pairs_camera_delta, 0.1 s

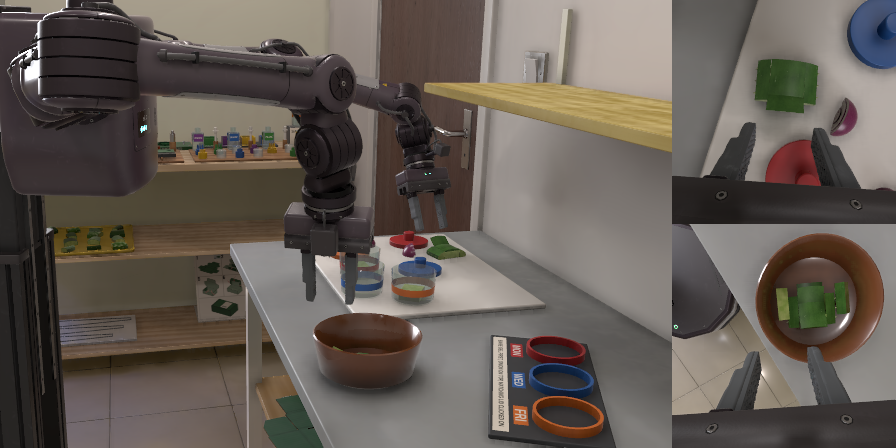R -8 92 1051, 1 90 43, 99 6 -16, 42. L 207 0 1702, 17 98 -13, -89 10 -44, 51. Base. Camera 490, 2 -97 -25

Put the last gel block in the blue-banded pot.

R: position x=+0 y=+0 z=+0 rotation rx=+0.1 ry=+0.0 rz=+0.0 | L: position x=+1 y=+2 z=-2 rotation rx=+0.1 ry=-0.2 rz=+0.0 | base forward=+0 left=+0 turn_left=+0.0
